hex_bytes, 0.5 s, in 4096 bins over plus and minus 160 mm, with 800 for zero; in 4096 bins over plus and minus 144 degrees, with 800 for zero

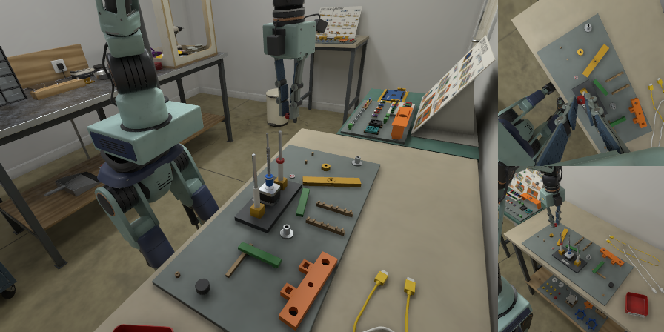R 78 243 628, 1 100 0, 68 -1 -73, 19. Base. Camera 475, -4 53 84, 100 7 0

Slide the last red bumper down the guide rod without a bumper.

20494C6A98017FE761FFF800800800
